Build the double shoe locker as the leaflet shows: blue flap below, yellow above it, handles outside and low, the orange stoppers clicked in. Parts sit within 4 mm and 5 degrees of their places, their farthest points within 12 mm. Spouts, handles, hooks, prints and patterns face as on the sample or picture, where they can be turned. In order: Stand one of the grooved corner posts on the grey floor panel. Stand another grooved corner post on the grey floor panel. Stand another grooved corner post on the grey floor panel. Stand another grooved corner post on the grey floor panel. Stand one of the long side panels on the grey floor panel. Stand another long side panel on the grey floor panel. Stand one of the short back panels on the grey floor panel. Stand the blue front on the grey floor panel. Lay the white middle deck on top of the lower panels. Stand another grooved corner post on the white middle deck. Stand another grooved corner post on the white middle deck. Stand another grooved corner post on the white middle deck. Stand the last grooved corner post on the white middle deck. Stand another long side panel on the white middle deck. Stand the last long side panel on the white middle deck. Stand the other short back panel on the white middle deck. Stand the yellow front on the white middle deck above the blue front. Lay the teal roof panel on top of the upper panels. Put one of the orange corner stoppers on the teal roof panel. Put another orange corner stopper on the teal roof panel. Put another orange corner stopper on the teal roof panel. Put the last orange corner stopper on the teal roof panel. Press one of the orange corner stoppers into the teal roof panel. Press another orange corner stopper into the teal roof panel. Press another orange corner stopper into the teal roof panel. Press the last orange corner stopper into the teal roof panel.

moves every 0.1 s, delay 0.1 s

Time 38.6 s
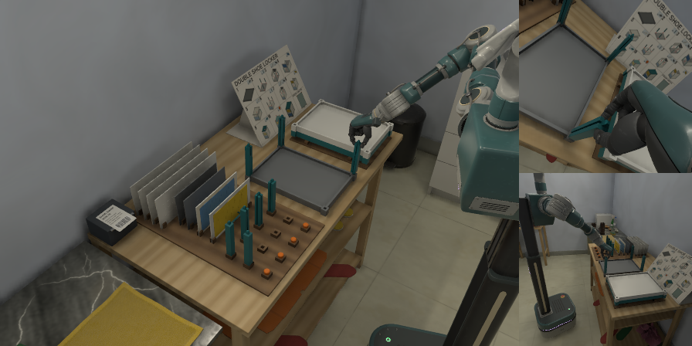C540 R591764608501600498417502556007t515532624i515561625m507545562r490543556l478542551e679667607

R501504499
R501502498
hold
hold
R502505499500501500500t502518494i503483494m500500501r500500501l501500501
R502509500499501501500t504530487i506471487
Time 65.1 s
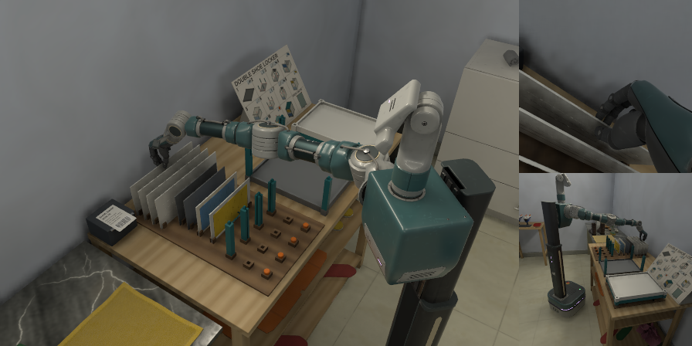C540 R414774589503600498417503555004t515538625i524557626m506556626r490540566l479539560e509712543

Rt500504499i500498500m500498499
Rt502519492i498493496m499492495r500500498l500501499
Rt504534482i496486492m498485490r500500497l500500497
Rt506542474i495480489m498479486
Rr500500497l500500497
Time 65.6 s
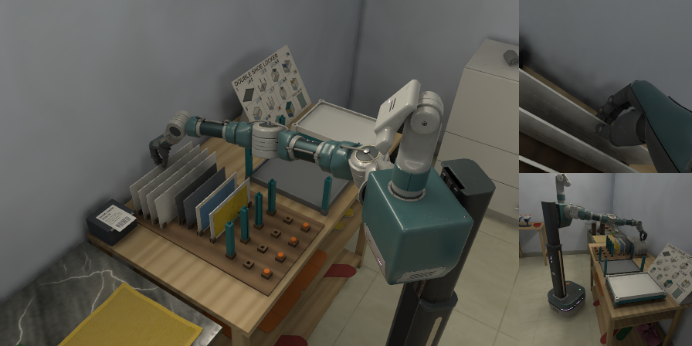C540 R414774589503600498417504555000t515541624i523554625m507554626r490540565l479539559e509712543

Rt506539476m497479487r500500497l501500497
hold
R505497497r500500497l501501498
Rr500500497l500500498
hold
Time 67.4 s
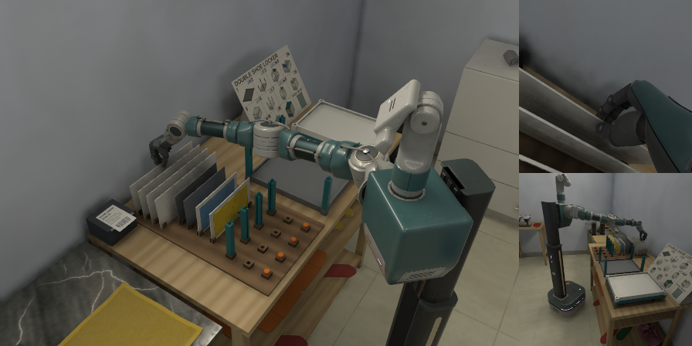C540 R415774589502600498417503555000t516542624i525554625m507554625r490541557l479538554e510713544

R504481498
R505472498
R504466497
R503455498
R503448498e498477503
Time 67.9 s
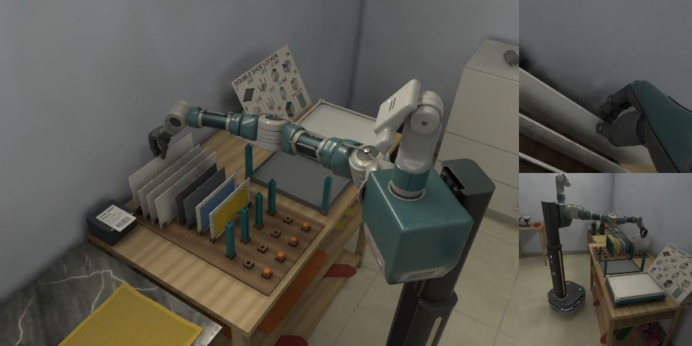C540 R415762589502600498417503555000t516542624i525554625m507554625r490541557l479538554e513710548

R505444499e499475503
R507444499500501500500e499475502
R515446501500504500500
R524450504500507500500
R537460509500511500500
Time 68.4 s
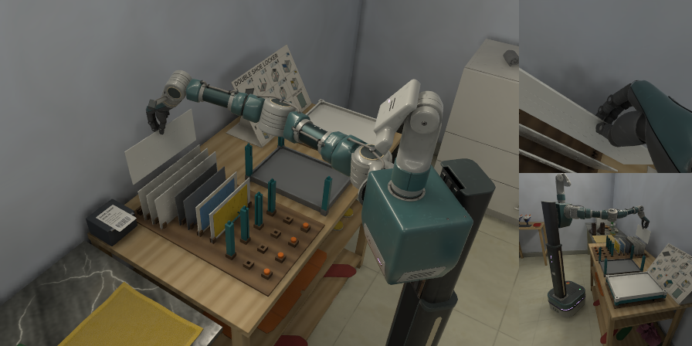C540 R418735589502600498418503558000t516542624i525554625m507554625r490541557l479538554e516698552

R545471511501513500500
R551484512501515500500
R554493513501517500500
R555498513501517499500
R555499513501517499500
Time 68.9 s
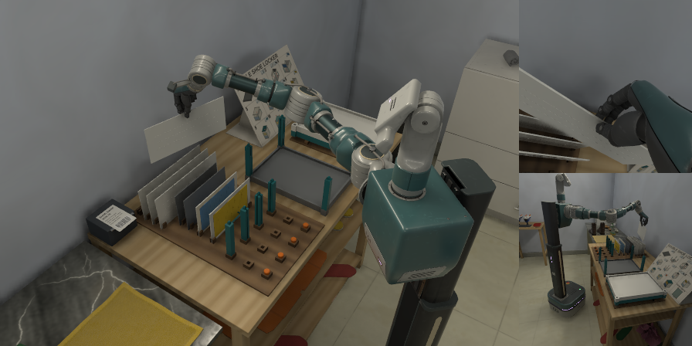C540 R441724596501600499436501577000t516542624i525554625m507554625r490541557l479538554e536697566

R555500513500517500500
R555500514500517500500
R555500514501517500500
R555499513501517500500
R555500513501517499500e539496505
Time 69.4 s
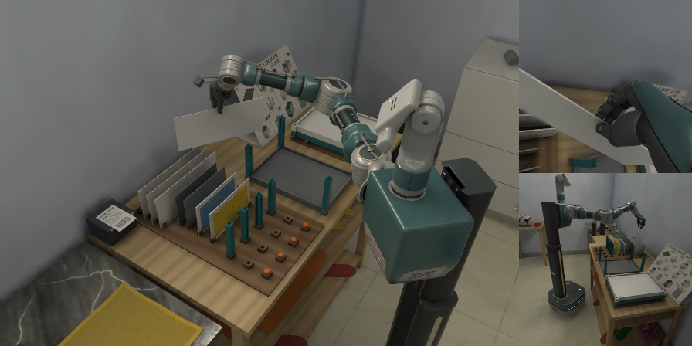C540 R469724604501600501462500592000t516542624i525554625m507554625r490541557l479538554e559694574

R555499514501517499500e536499503
R554499514501517500500e536499501
R554499514501517500500e536495499
R555500513501517500500
R554499513501517500500
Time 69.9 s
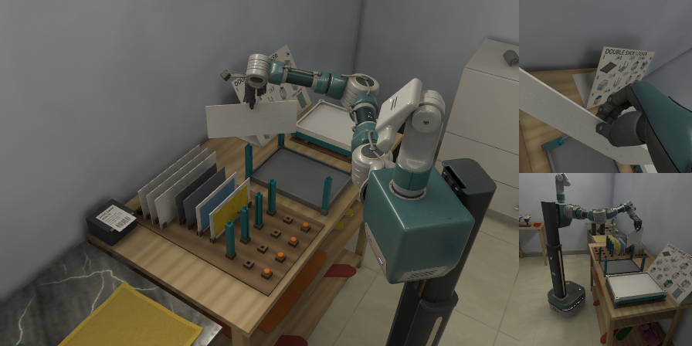C540 R497724612501600502491498600000t516542624i525554625m507554625r490541557l479538554e580692575

R554499513501516500500
R554499514500516499500
R554500514500517499500
R553500513501517500500e530500491
R553499513502517500500e527501491
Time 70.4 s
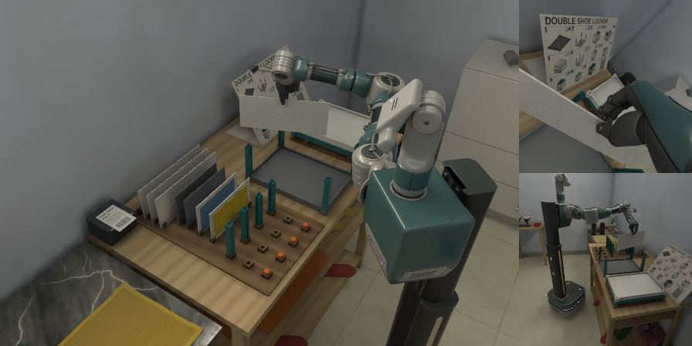C540 R524725620502600503521497598000t516542624i525554625m507554625r490541557l479538554e598689571

R553499513501517500500e527502490
R552499513501517499500
R551500512501516499500
R544500511501514500500
R536501509501511500500
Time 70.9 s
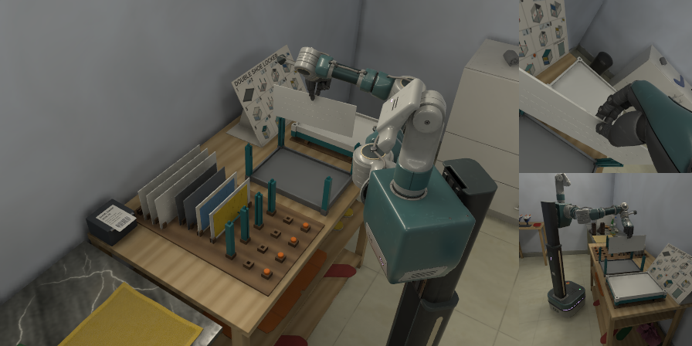C540 R551725627503600505548495588000t516542624i525554625m507554625r490541557l479538554e612689566

R521505505501507500500
R508509501
R501507499500501499500
R499503498
hold
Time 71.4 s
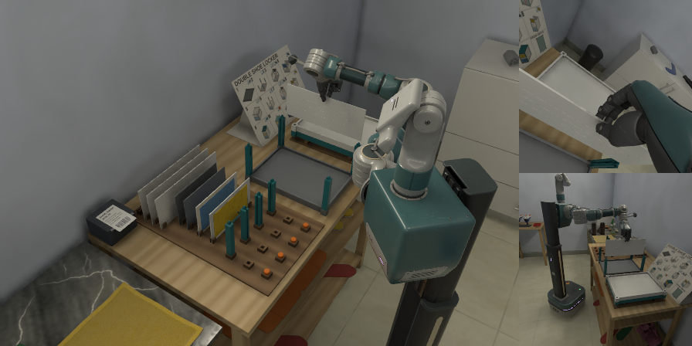C540 R559728630503600505556494583000t516542624i525554625m507554625r490541557l479538554e617690563

hold
hold
hold
R498499499
R497499499
R495500500
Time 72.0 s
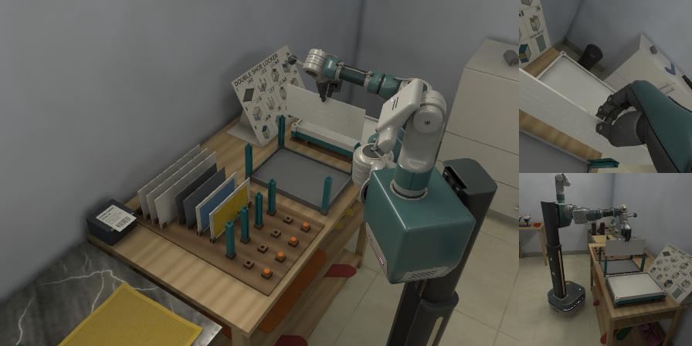C540 R559728630504600505556494583000t516542624i525554625m507554625r490541557l479538554e617690563

hold
hold
hold
R497503502499500501500
R495507505498499501500
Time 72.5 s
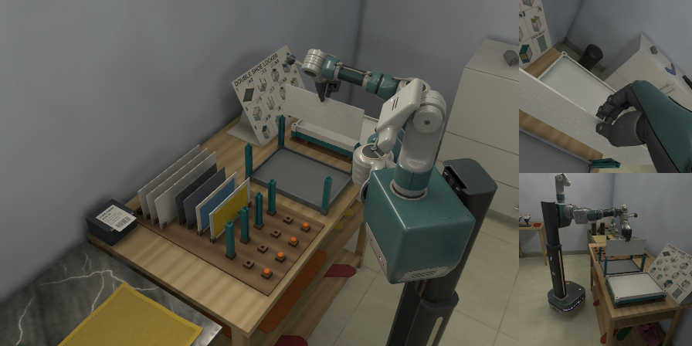C540 R558728630504600505556494583000t516542624i525554625m507554625r490541557l479538554e616690564

R495509504
R498509501
hold
R500501498
hold
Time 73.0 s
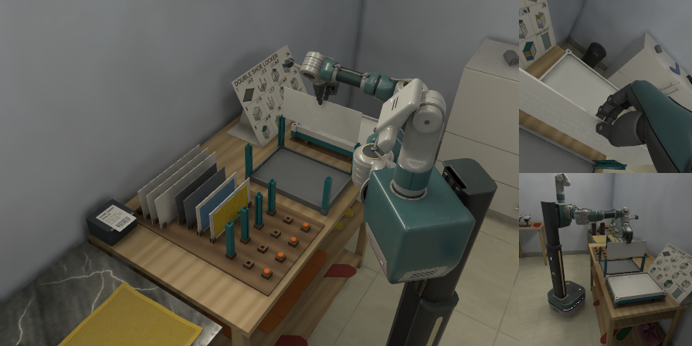C540 R557732632503600503555496584000t516542624i525554625m507554625r490541557l479538554e614691565

hold
R499502499
R499504499
R499504499
R499503499
R499502498
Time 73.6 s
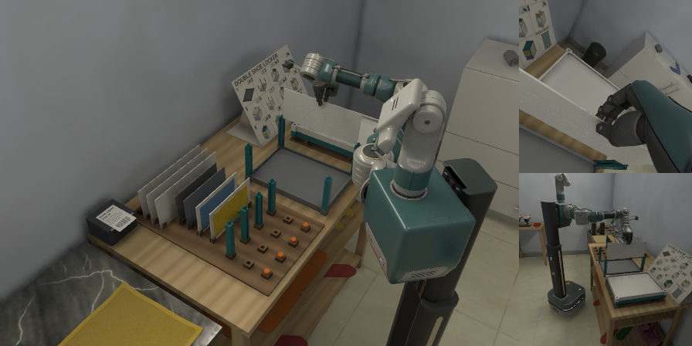C540 R557734632503600503555496583000t516542624i525554625m507554625r490541557l479538554e614691565

hold
hold
R500499499
hold
hold
R499507498
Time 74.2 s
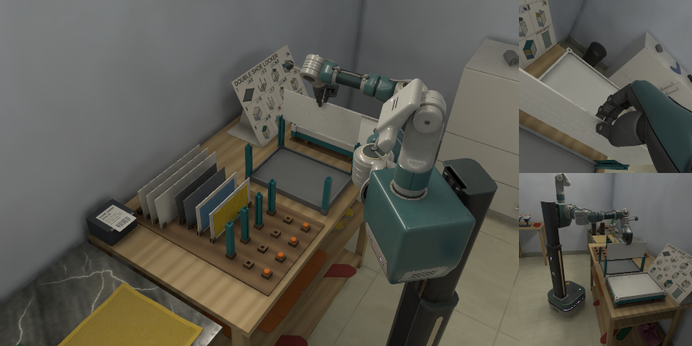C540 R557735632503600503555496583000t516542624i525554625m507554625r490541557l479538554e614691565

R499515498
R499524498
R499530499
R499534499
R499535498
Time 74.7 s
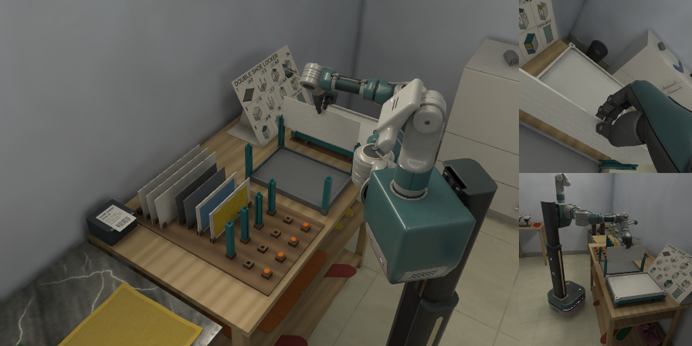C540 R557744632503600503555496583000t516542624i525554625m507554625r490541557l479538554e614694565

R499535498
R499535498e494513502
R499530498
R499525498
R499517498
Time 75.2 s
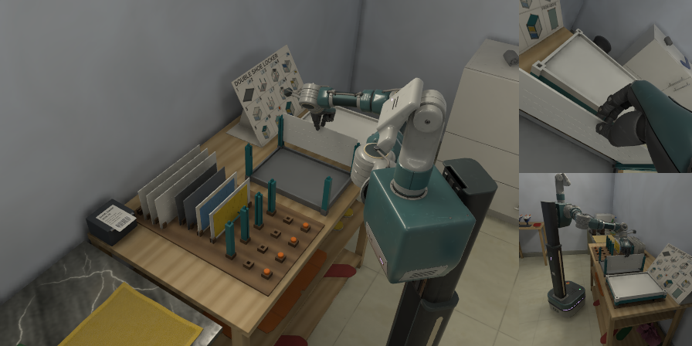C540 R557762632503600503555496583000t516542624i525554625m507554625r490541557l479538554e613699566

R499511498
R499505499
hold
hold
Rt502521491i497490496m499489495
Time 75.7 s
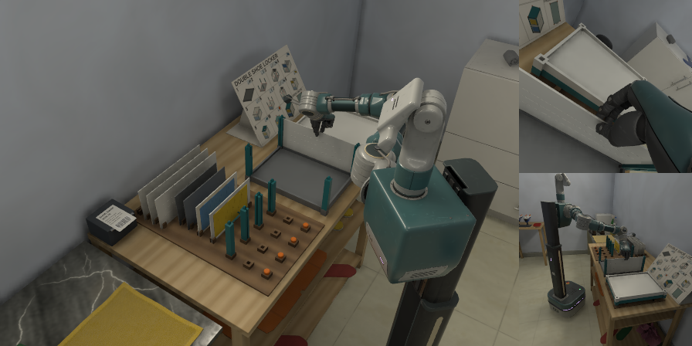C540 R556767632503600503555496583000t516542624i525554625m507554625r490541557l479538554e612700566

Rt500499500i500499500m500499500
Ri500501500m500501500
Rt500499500i500502500m500502500
Rt500499499i500502499m500502499
Rt500498500i500503500m500503500
R500500498t500491500i501509500m500508500r500500502l500500502
